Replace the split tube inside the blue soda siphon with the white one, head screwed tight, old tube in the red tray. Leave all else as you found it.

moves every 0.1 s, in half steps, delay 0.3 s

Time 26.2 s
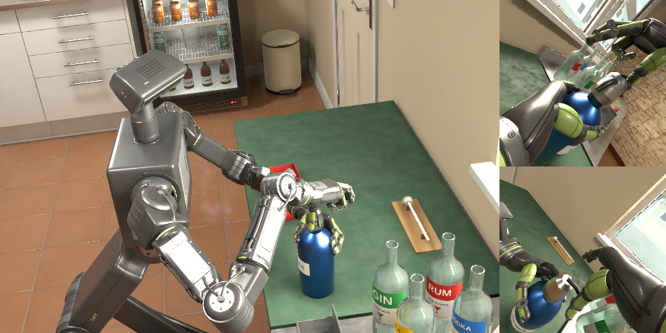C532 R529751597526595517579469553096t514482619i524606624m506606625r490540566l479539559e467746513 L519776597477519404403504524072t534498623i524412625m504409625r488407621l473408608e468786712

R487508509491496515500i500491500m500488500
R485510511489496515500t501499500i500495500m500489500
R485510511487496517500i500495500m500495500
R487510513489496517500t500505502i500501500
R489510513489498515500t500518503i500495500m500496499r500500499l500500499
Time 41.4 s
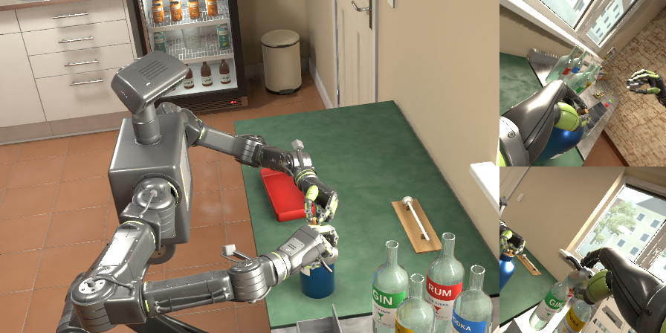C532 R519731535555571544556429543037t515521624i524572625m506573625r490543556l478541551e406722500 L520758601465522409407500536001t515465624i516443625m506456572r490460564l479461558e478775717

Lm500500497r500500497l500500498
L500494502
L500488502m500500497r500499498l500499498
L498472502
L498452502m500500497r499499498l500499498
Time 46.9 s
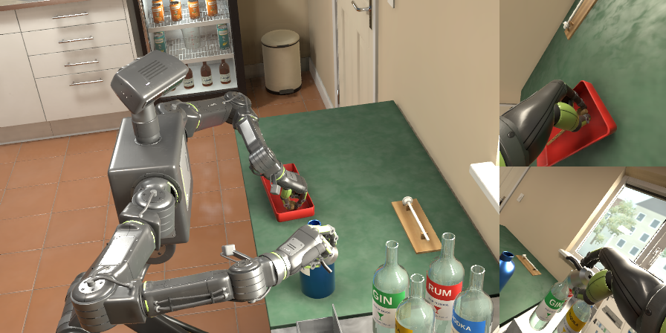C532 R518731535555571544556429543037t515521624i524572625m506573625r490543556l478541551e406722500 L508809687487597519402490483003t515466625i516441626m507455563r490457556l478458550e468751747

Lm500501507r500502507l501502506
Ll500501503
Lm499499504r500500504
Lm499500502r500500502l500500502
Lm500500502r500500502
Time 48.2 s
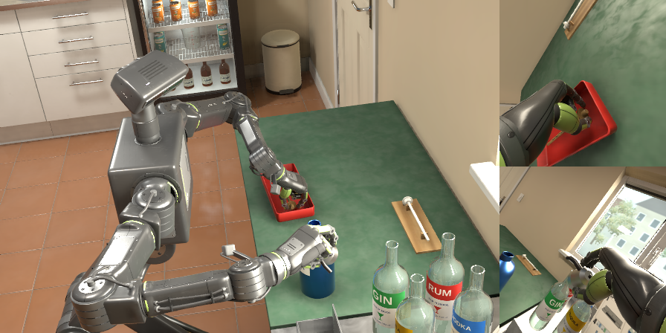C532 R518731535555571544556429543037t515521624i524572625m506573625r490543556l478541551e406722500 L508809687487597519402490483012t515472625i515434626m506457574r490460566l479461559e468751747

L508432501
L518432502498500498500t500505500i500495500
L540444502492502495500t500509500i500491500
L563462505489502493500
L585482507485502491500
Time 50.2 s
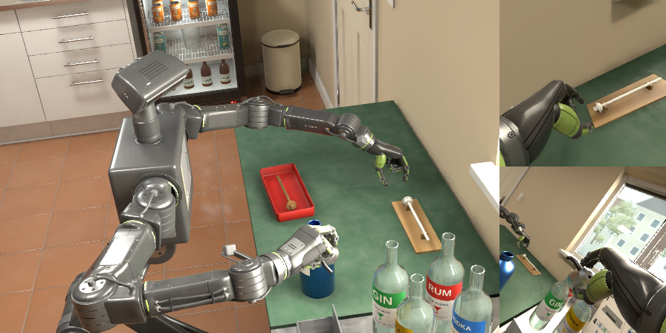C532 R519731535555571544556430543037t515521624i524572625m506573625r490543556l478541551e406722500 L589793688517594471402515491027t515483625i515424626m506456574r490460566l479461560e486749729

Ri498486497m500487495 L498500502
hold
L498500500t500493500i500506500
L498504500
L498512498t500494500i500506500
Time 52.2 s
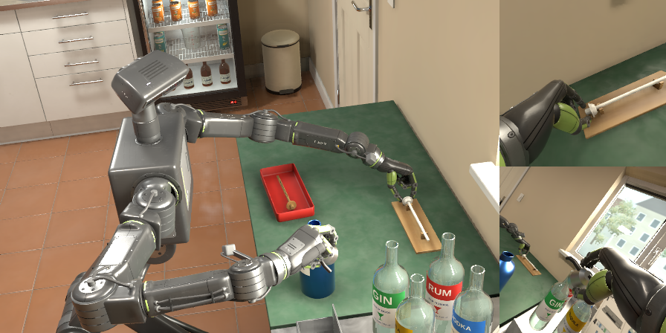C532 R519731536555571544556429543037t515520624i524571625m506572625r490543556l478541551e406722500 L595806684520593469402518491008t515470624i515437625m506457574r490460566l478461559e489755719

Li500498501m500500501r500500501l500500501
Lt500498500i500503500m500500501r500499500l500500501
L498498504t500502500i500499500r500500501
Lr500501500
L498498504r500501500
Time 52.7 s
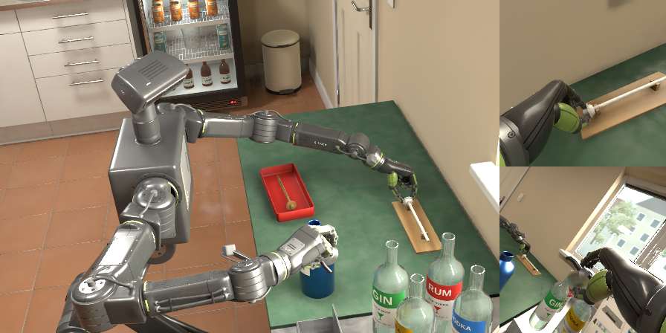C532 R519731535555571544556429543037t515520624i524571625m506572625r490543556l478541551e406722500 L595806683520593469402518491006t515468624i516438625m506457574r490460566l479461559e490755718

Lt500496501i500503501
Lt500496500i500503500
Lt500499500i500505500
Li501506500
Lt500496499i500503499
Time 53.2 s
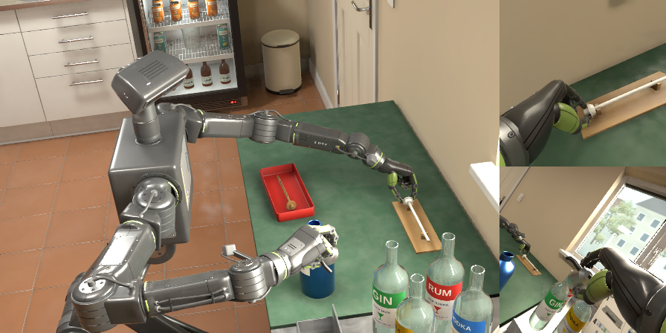C532 R519731536555571544556429543037t515520624i524571625m506572625r490543556l478541551e406722500 L595806683520593469402518491007t515469624i516438625m506457574r490460566l478461559e490755718

Lt500490497i501507497m500500498r500499498l501500499
Lt501485496i502510495m500500497r500500497l501500497
Lt501485495i502513495m500500497r500500497
Lt501486496m500500497r500500497l501500497
L498492502m500500497r500500497
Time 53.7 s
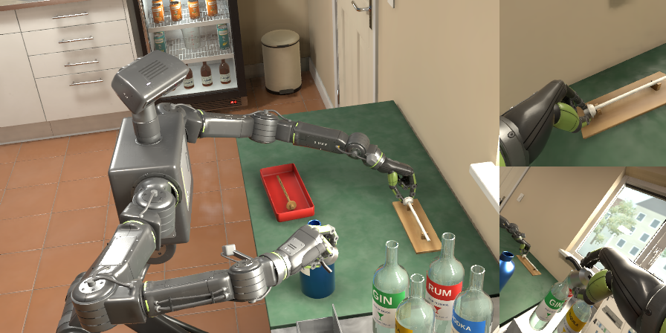C532 R519731536555571544556429543037t515520624i524571625m506572625r490543556l478541551e406722500 L595806683520593469402518491002t515467624i516442625m506457574r490460565l479461559e490755718

L498486502m500500497r500500497l500500498
L498478502m500500497r500500497l500500498
L498470502
L498468500m500500497r500499498l500499498
L498470500
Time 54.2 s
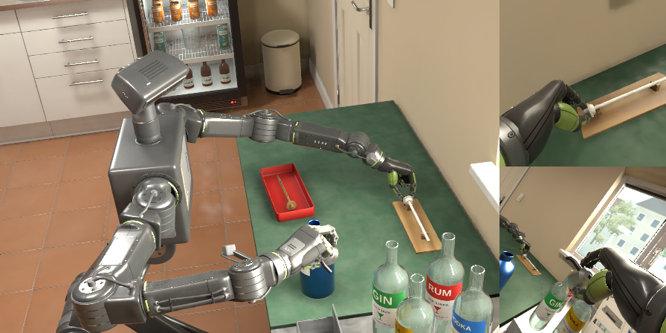C532 R519731535555571544556429543037t515520624i524571625m506572625r490543556l478541551e406722500 L595805683520593469402518491000t515465624i516442625m506456569r490460561l479461555e490754719

L498480502m500500497r500499498l500499498
hold
hold
L498488502t502487496m500499499r499499499l500499499
L496476500498500500500
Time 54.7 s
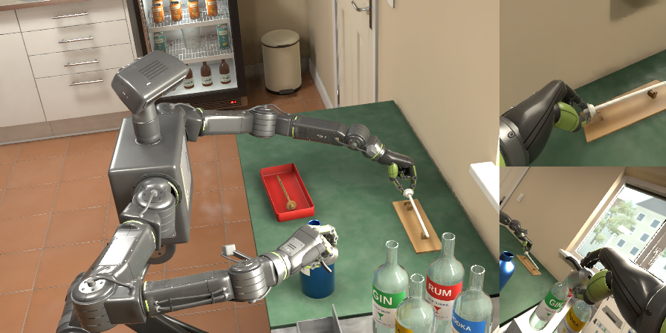C532 R519731536555571544556429543037t515520624i524571625m506572625r490543556l478541551e406722500 L595798683520593469402518491001t515465624i516442625m507456565r491459558l479460552e490751721

L490462497496502498500
L481448490494504497500r500498500
L466436479487506493500
L449430466483508489500
L432430456479510486500
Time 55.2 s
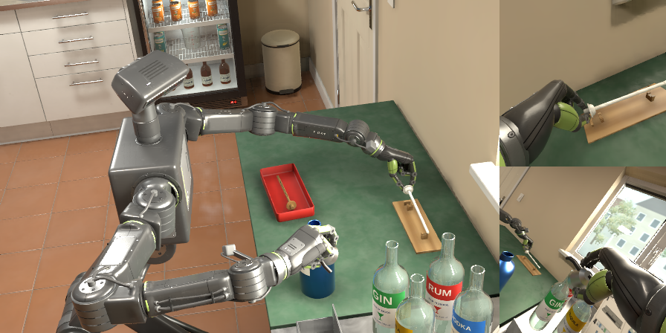C532 R519731536555571544556429543037t515520624i524571625m506572625r490543556l478541551e406722500 L595794683520592467402518491001t515465624i516442625m507455563r490458556l478459551e489750723

L423430446478512482500
L418430439482512479500
L420428437486512477500
L420428435492510475500
L422428433498508474500
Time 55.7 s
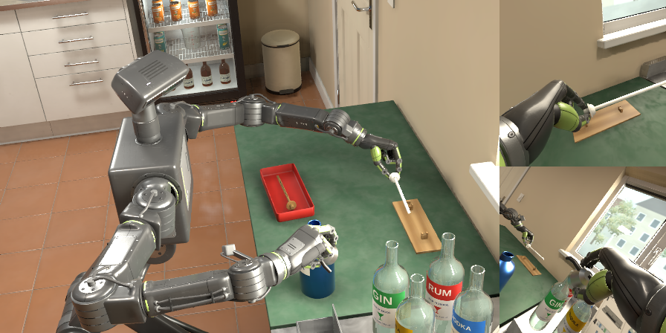C532 R519731536555571544556429543037t515520624i524571625m506572625r490543556l478541551e406722500 L580775672527584452404529495001t515465624i516442625m507455563r490457556l478459551e480749736

L424424432506508473500
L426422432512508471500
L430422430519508468500
L433422428525508468500
L441420425533508469500
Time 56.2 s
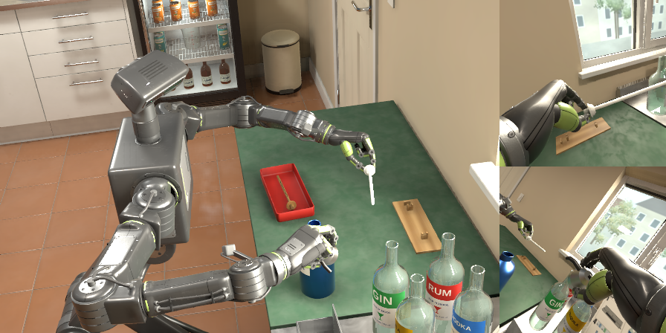C532 R519731536555571544556429543037t515520624i524571625m506572625r490543556l478541551e406722500 L560755653542573446414550502001t515465624i516442625m507455563r490457556l478459551e475753740

L449422426537508469500
L454424428541508468500
L454430432546510470500
L453434440546510472500
L451440448546510474500
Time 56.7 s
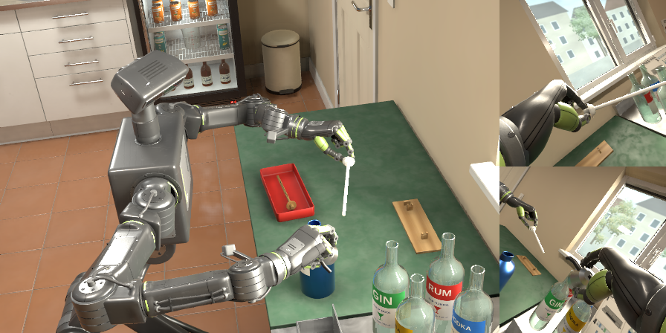C532 R519731535555571544556429543037t515520624i524571625m506572625r490543556l478541551e406722500 L544734634560570462433571524001t515465624i516442625m507455563r490457556l478459551e487746729

L452446454548512476500
L452450460548512478500e513418447
L456454462548512478500
L461456463548514478500
L465458465548514480500e485402461
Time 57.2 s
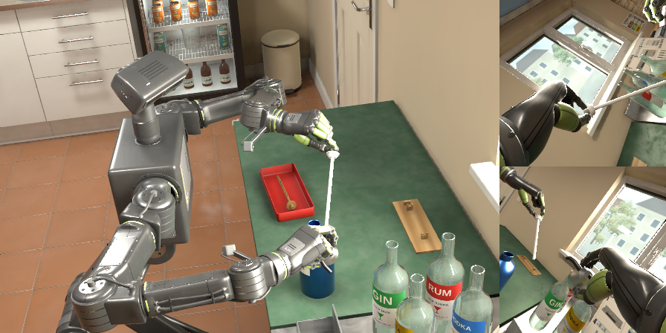C532 R519731535555571544556429543037t515520624i524571625m506572625r490543556l478541551e406722500 L532717618576563485456567560001t515465624i516442625m507455563r490457556l478459551e497723713

L469458465549514482500e473390464
L473458464549514482500e457382468
L475462466549514484500e441380469
L479466472543514486500e437396471
L484470479535512489500e442416475
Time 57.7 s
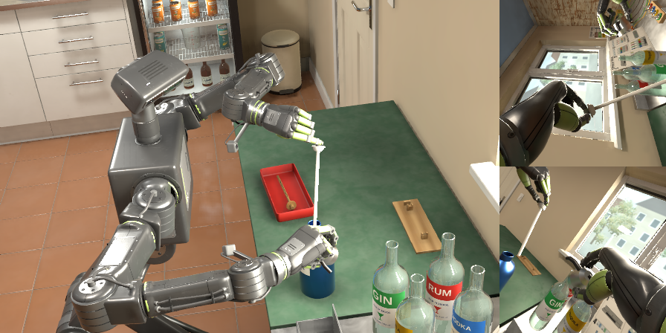C532 R519731536555571544556429543037t515520624i524571625m506572625r490543556l478541551e406722500 L522705607587549502476537590001t515465624i516442625m507455563r490457556l478459551e495698702

L489478487525510492500e456444480
L493486493516506495500e471468485
Lt503486496i502512496
L498496500502502500500
hold
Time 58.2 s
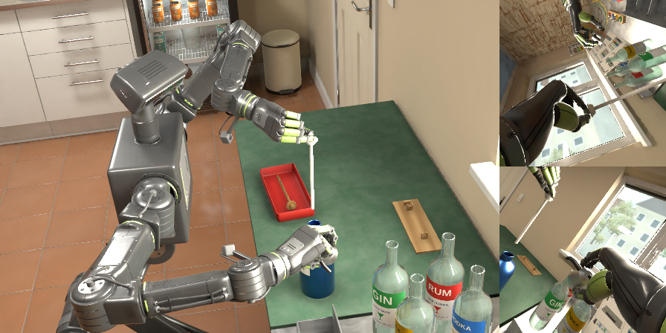C532 R518731535555571544556429543037t515520624i524571625m506572625r490543556l478541551e406722500 L518696600593535509490503599001t515465624i516442625m507455563r490457556l478459551e480672695

Rt503526493m500488496
hold
L498502504
L498508504
L500516504
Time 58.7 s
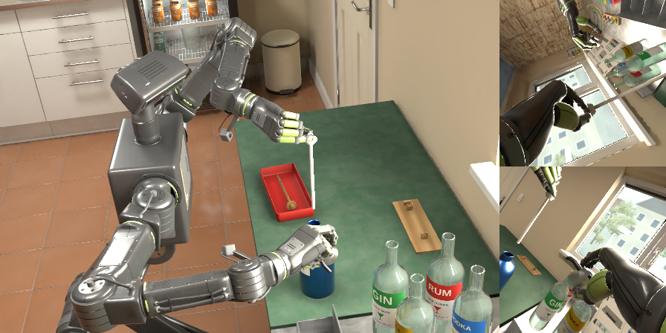C532 R518731536555571544556429543037t515520624i524571625m506572625r490543556l478541551e406722500 L517696599594534508491500600001t516464624i516442625m507455563r490457556l478459551e478671695

L500524504502498498500
L500530504
L498532504
L498536504
L498540504
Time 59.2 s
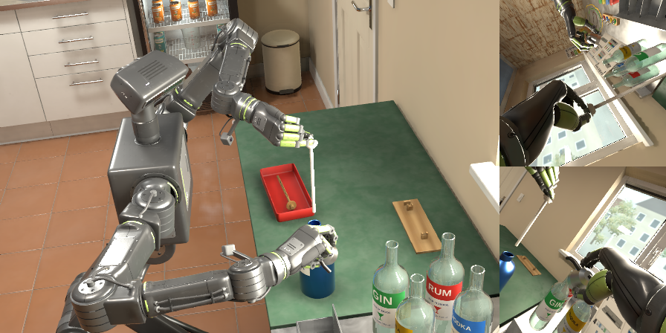C532 R518731536555571544556429543037t516520624i524572625m507572625r490543556l478541551e406722500 L518699599594534509491500600001t516464624i516442625m507455563r490457556l478459551e479672694

L498544502t501487495
L498550502
L498560502
L498572502
L500584502
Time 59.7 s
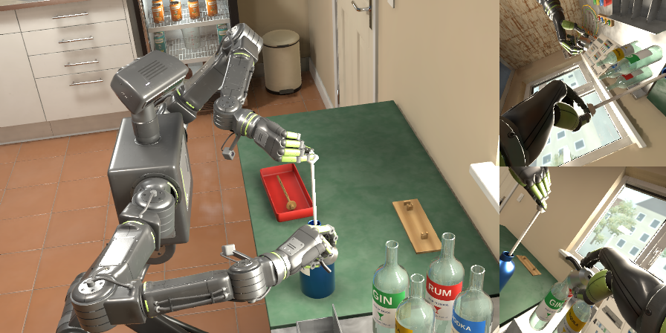C532 R518731536555571544556429543037t516520624i524572625m507572625r490543556l478541551e406722500 L517710600594533509491499600001t516464624i516442625m507455563r490457556l478459551e482675693

L498592502
L498596504
L498594502
L498584502
L498572502e524554476
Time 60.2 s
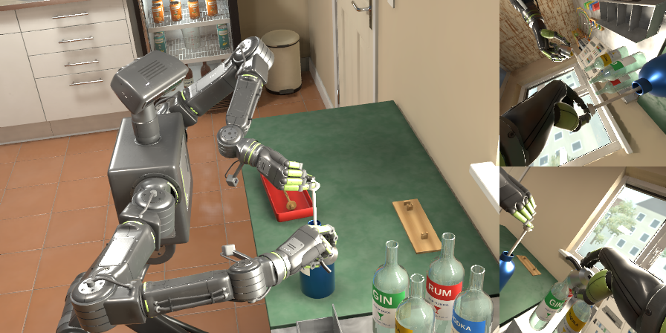C532 R518731535555571544556429543037t516520624i524572625m507572625r490543556l478541551e406722500 L518732600594533509490499600001t516464624i516442625m507455563r490457556l478459551e489684687

L496556502e525560488
L498540502e522556496
L498526504e512538497
L498514504e506518497
L498506502
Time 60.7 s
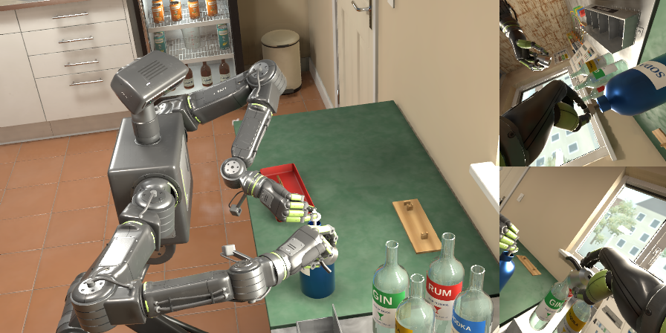C532 R519731535555571544556429543037t516520624i524572625m507572625r490543556l478541551e406722500 L517754600594534509490499600001t516464624i516442625m507455563r490457556l478459551e497699681

hold
hold
hold
Lt500494498i501507498
Lt500501500i500501500
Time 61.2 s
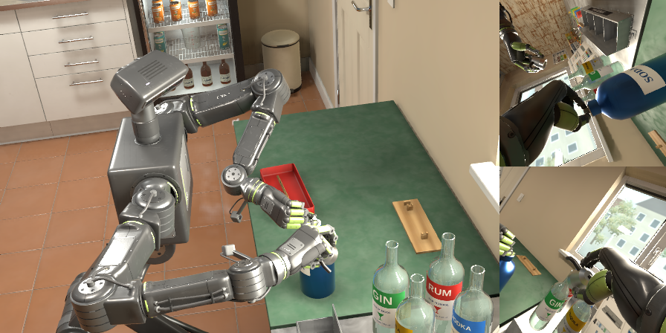C532 R518731535555571544556429543037t516520624i524572625m507572625r490543556l478541551e406722500 L517758600594533509490499600001t515464624i516442625m507455563r490457556l478459551e498704681

Lt500502500i500498500
Lt500504500i499496500
Lt500510500i499489500m500500502r500501502l500501501
Lt500511500m500500504r500500504l501502505
Lt500507500m500501504r500501504l500501504
Lm500501507l500501503
Lm500500504r500503504l500501504
Lm499499504r500502504l501501504
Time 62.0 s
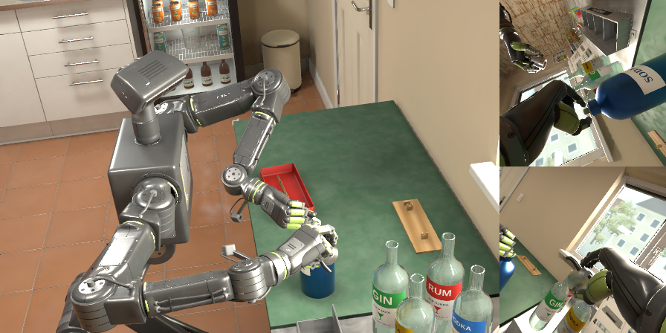C532 R519731536555571544556429543037t516520624i524572625m507572625r490543556l478541551e406722500 L518758600594534509490499600015t515474624i515432626m507455565r490457558l478460552e498704681

L494496501m499500502l501500504
L486492501m500500502r500500502e502508496
L472486500m500500502r500500502e506522497
L458480498m500500502e509534493
L452478498e509542487
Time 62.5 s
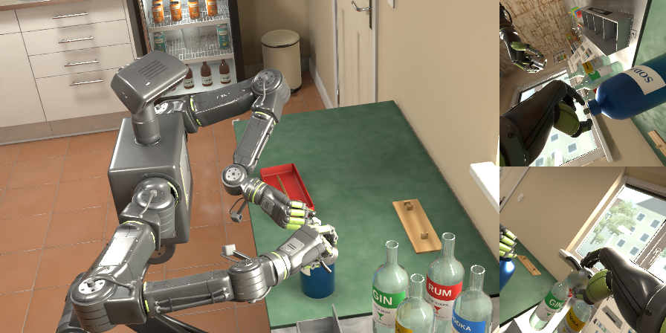C532 R519731536555571544556429543037t516520624i524572625m507572625r490543556l478541551e406722500 L517758600594534509490499600019t515476624i515429626m506456572r490460564l479461559e498704681

L460482498502500498500e509540487
L474488500e505530488
L488494501
hold
hold
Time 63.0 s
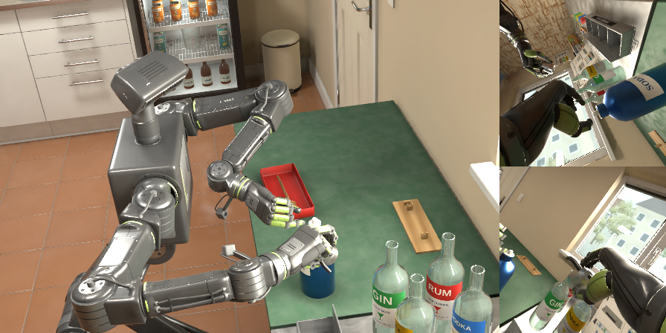C532 R518731536555571544556429543037t516520624i524572625m507572625r490543556l478541551e406722500 L508753599594533509491499600019t515476624i515429626m506456574r490460566l479461560e500713679

hold
Lt500501501i500499500m500500501
Lt500509502i501490502m500499512r500501505l500501501
Rt501526493m499489497 Lt500521502i502481501m499491532r499499524l501503513
Lt500529499i505472499m497462547r497474549l499491537
Lt500527497i504478498m497441537r497444549l495458546
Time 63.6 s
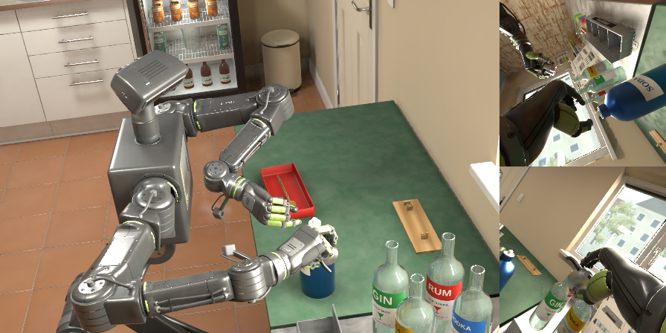C532 R518731536555571544556429543037t516520624i524572625m507572625r490543556l478541551e406722500 L506753599594533509490499600020t515477625i515428626m506457575r490460566l479461560e500715679

Li504485497m499448517r499443529l491438529
Lm500475501r500460506l492447505
Lm501491499r500481498l498472493
Lr500490498l501489495
hold
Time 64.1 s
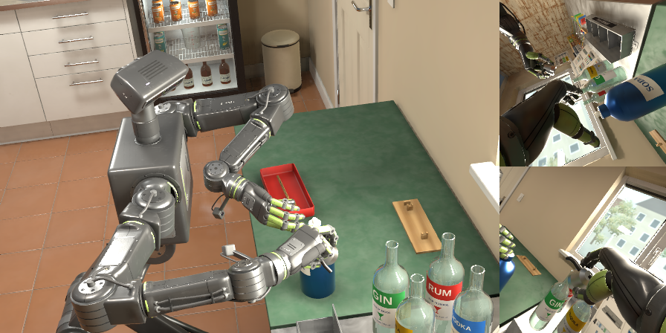C532 R519731535555571544556429543037t514520624i524572625m506573625r490543556l478541551e406722500 L506753599594533509490499600096t515511623i520396625m503399626r488407623l472413609e500715679

L502492502495500506500
L506484501487498515500e499494516
L512474505476494528500e497472532
L518462504464492543500e495462553
L521456510456490552500e496486569
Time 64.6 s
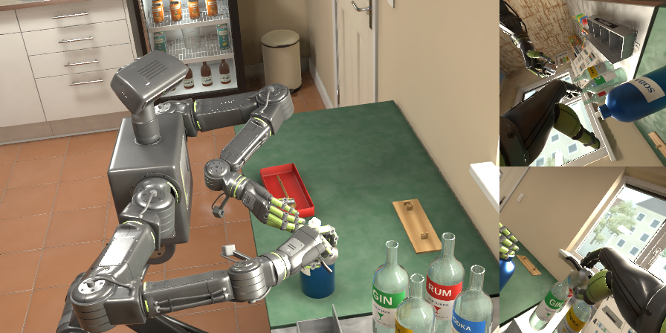C532 R518731535555571544556429543037t514520624i524572625m506573625r490543556l478541551e406722500 L507752598593536509490501600096t515513623i521394624m504394625r488393621l472397603e501715679

L521456516453490556500e499522576
L518462523453490558500e499542578
L516466527453490558500
L515474529453490556500
Rt503526493m500488496 L514480527453490556500e487564561
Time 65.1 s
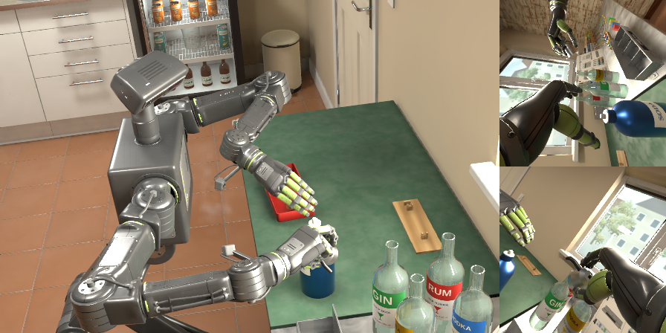C532 R518731536555571544556429543037t514520624i524572625m506573625r490543556l478541551e406722500 L511743600567574495475529592096t515513623i521394624m504394625r488393621l473397603e500712695

L516486527453490558500e484576552
L520492524453488558500
L522498524453488556500
L522506524453490556500
L522516526451490558500
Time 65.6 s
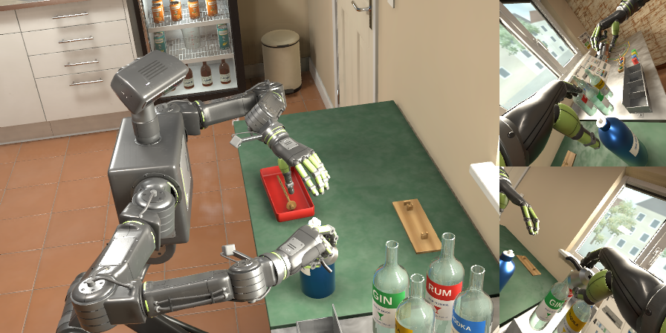C532 R519731536555571544556429543037t515520624i524572625m506573625r490543556l478541551e406722500 L514739606522589461446544571096t515513623i521394624m504394625r488393621l473397603e497728714

L522526526453490558500
R499498506498498500500 L522538526453490556500
R499500512496494500500 L522548524453488556500
R500502522492488501500e520514494 L522564524455488556500
R501502532488482501500 L520578522455490554500
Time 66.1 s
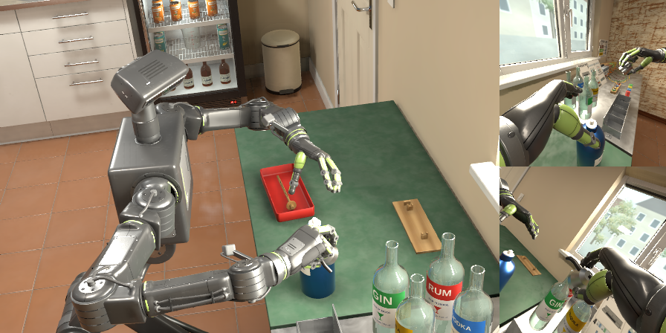C532 R519731536555571544556429544037t515520624i524572625m506573625r490543556l478541551e406722500 L519742611483564425417532546096t515513623i521394624m504394625r488393621l473397603e488748725

R504504542486476501500 L513576507462492545500
R504508548484472503500 L503564488475494532500
R504508550482472502500 L491546465485498517500
R505508552480470502500 L483532447
R503506552480470504500 L481522445
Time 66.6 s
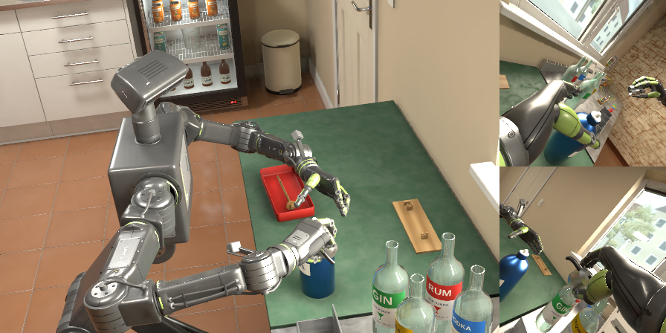C532 R519733544547576545548435559037t515520624i524572625m506573625r490543556l478541551e413724499 L524759614471518406405503531096t515513623i521394624m504394625r488393621l473397603e475769729

R505506552482470504500 L482520451
R505506554482470502500 L485520465500498500500
R503506556482470502500 L490520477t500495501i500502501m500503500r500503500l500502501
R503506554482470504500 L493516489t500490501i500505501m500506500r500506500l500504502
R503506554482470504500 L496512496t500491501r500506500l500504502
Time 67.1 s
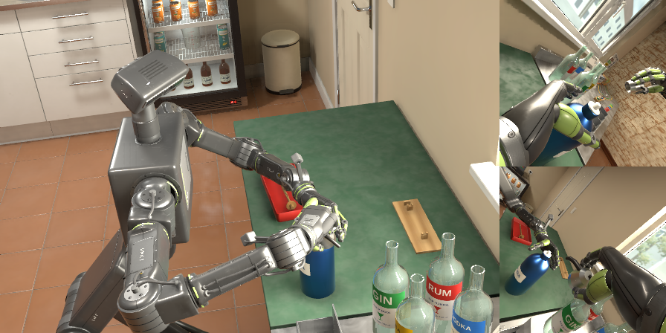C532 R521737557532585542530449580037t515520624i524572625m506573625r490543556l478541551e429725498 L520767600470513405405500530096t515513623i521394624m504394625r488393621l473397603e474778719

R503506554480470502500 L498508500t500493500i500506500m500506500r500506500l499505502
R503508554480470502500 Lt500494500i500505500m500506500r500506500l499500500
R503508554482470502500 L496500502t500499500i500505500m500506500r500506500
R503508554482470504500 Li500506500m500506500r500506500
R503508554482470504500t504526493i498486496 L496500502i500505500m500505500r500506500
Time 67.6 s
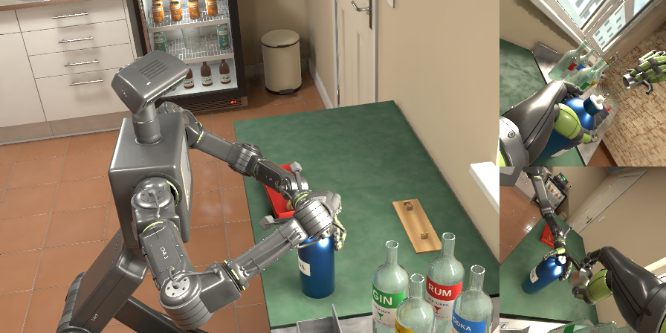C532 R522740571518592533506465594037t515520624i524572625m506573625r490543556l478541551e449727502 L520771598471513405404500529085t516502624i521402625m504402625r488401621l474404607e473781715

R503508554482470502500 L498502500i500505500m500505500r500501500
R503506554482470502500 Li500506500m500505500
R503506556482472504500 L496500502i500506500m500501500
R503508556480472502500 L496502502i500506500
R501508554482470502500e557482557 L496506502i500505500
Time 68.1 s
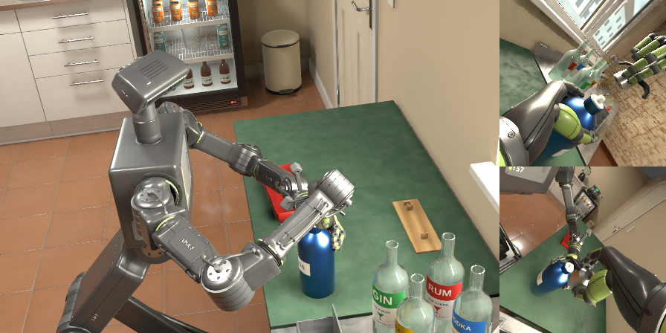C532 R523743585508597521479481596037t516520624i523572625m506572625r490543556l478541551e468726511 L520772598471513405404500530078t517503624i521410625m504410625r488406621l473403606e473781715

R500508550484472501500 L496512502i500505500
R502506544486476501500 L496518502t498494501i500502500r500502501l499501501
R501504534488482501500 L496522502t498474501i499511500m500507500r500504501l499502501
R500500522492488501500 L498524502t498455496i498521497m500512499r500506501
R499500510496494500500t501526493 L498522502t496447491i498528495m500515498
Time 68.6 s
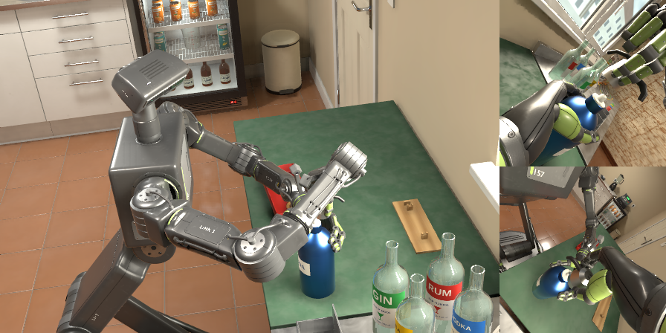C532 R524746598502600506454496589037t516520624i523572625m506572625r490543556l478541551e485722526 L520773598471512405404500529076t518504624i522416625m504409625r488406621l473403606e473781715

R500500504 Lt497449491i498527495r500506500
hold
Lt496452491
hold
hold
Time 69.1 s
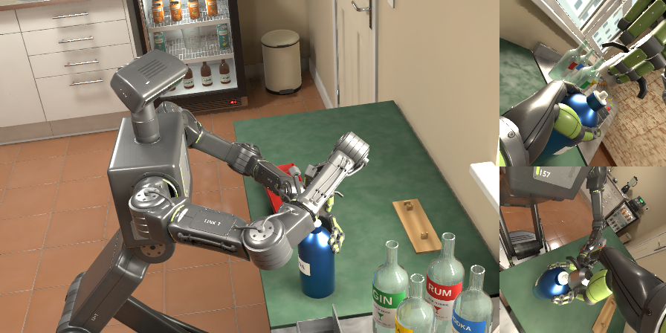C532 R524747602501600500447500585037t515520624i523572625m506572625r490543556l478541551e490721533 L519774598471512405404502529070t525497624i523415625m505409625r488406622l473403606e473781716

R500498498
hold
R500498498
R500498498
hold
hold
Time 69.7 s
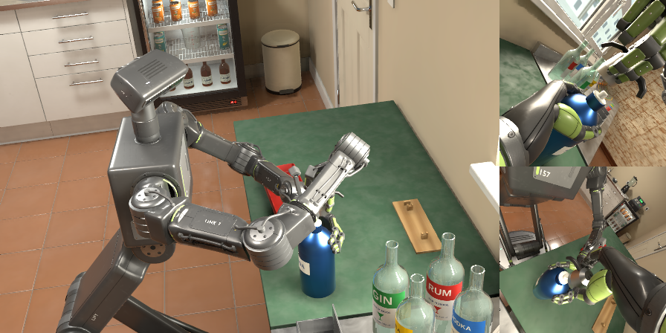C532 R524747602501600501448500585037t515520624i523572625m506572625r490543556l478541551e490721533 L519774598471512405404502529069t526496624i523415625m505409625r488406622l473402606e473781716

R490502497500500502500 L500526500
R481508494 L500530500
R479514492498500502500 L498530502
R481520492
R490524495500500502500 L500530500
R496524498
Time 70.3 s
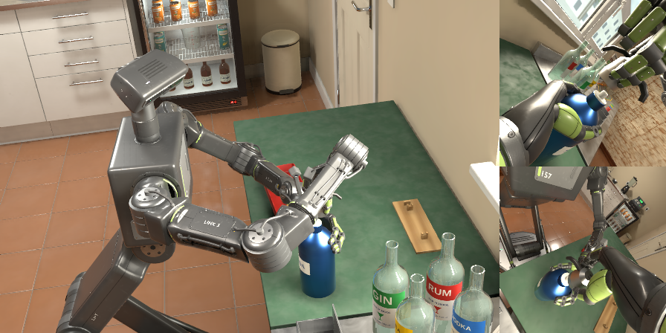C532 R522748602500600501447500585037t515520624i523572625m506572625r490543556l478541551e489722532 L519774598471511405404503529069t527496624i523415625m505409625r488406621l473402606e473780716

R500520500500502502500
R502516500500506500500
R502510500500518500500
R500504500500530500500e480494476
R500500500500540500500
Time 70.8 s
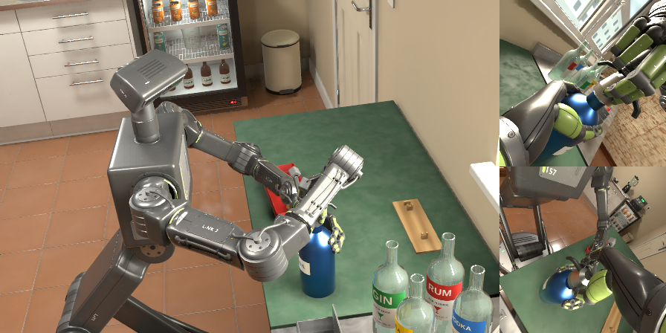C532 R519754600499600500448499585037t515520624i523572625m506572625r490543556l478541551e487726529 L519774598471511405404503529069t528496624i524415625m505409625r488406621l473402606e473780716

R502500502500542500500
R502500502500536500500
R502500500502528500500
hold
R502500502500504500500
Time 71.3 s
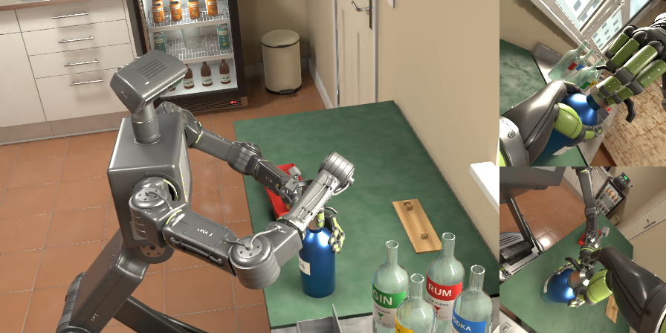C532 R519756600499600500474500597036t513520624i523571625m506572625r490543556l478541551e482725523 L519774598471512405404503529069t528495624i524415625m505409625r488406621l473402606e473780716

Rt506526493i499487497
hold
R502498500
R502492500
R502488500
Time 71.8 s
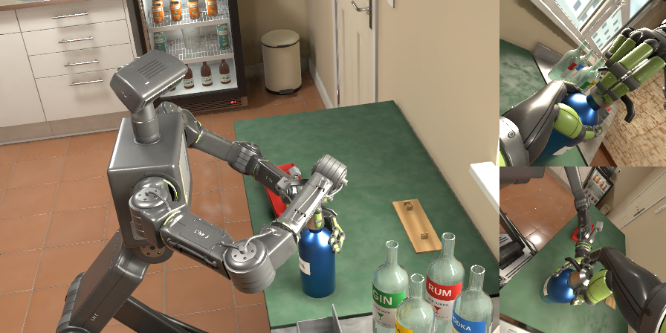C532 R519756601499600500486500599036t513520624i524571625m506572625r490543556l478541551e480725521 L519774598471511405404503529069t528495624i524415625m505409625r488406621l473402606e473780716

R500486500
R500488500
hold
hold
R500498500
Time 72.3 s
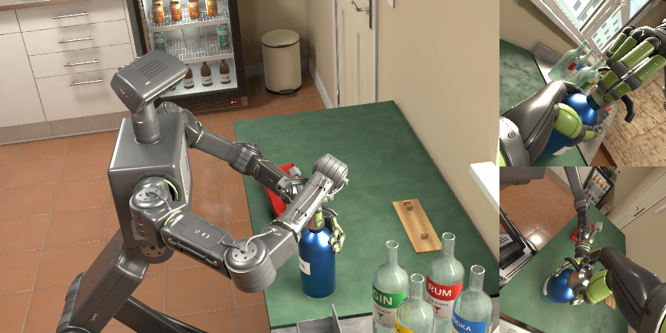C532 R519755600499600500486500599035t515521624i524570625m506572625r490543556l478541551e480725521 L519774598471511405405503529069t528495624i524415625m505409625r488406621l473402606e473780716

hold
hold
hold
R500498500
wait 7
Rt503521495i498490497m500491497 L498532500
R500500500t501508499i499496499m500496499 L498534500
Rt500499500i500501500m500501500
Rt500497500i500503500m500503500 L498534500
Rt500496500i500505500m500505500
R502498498502504500500t500486499i500516500m500516500r500499502l501498502
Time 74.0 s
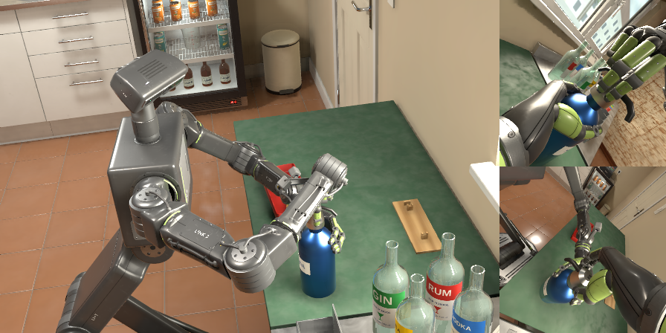C532 R519755600499600500486499599036t515520624i524570625m506572625r490543556l478541551e480725521 L519774598471511405404503529069t528495624i524415625m506409625r488406621l473402606e473780716

R502494498510522501500t500476499i500525500m500525500r500498506l501498506
R498492498520542500500t500473498i500526500m500527500r500498504
R490492499526550498500r500497504l500499503 L498534500
R480492504528550496500t500492499i500508499r500498504l500500502
R476494520528550494500l500500502
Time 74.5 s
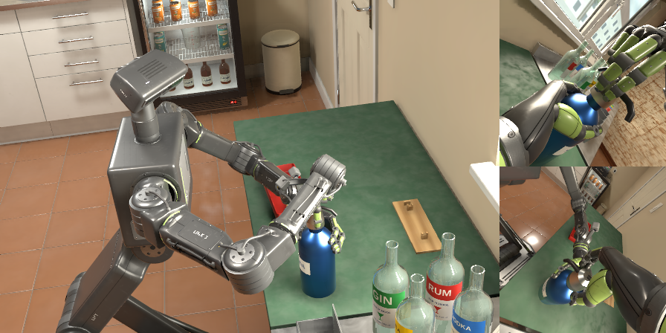C532 R519754601499600504493496600067t515506624i524587626m506589625r490542558l479540553e478725519 L519774598471511405404504529069t529495624i524415625m506409625r488406621l473402606e473780716

R477496538523550492500
R493498559516542495500r500501502l500500502
R516498571506530497500e549484532
R544498564502516500500e566486548
R564498549e560496547
